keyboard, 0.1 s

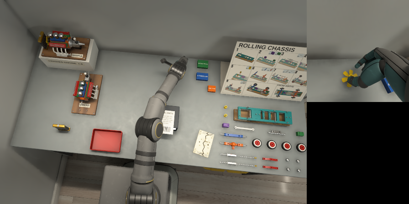R 130 1108 577, -23 94 25, 73 0 68, 16, tips 13 20 104, 13 59 105, 5 37 63. Base. Camera 1153, 0 95 31, 100 0 0

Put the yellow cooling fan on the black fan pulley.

> d1 f1 w1 x1
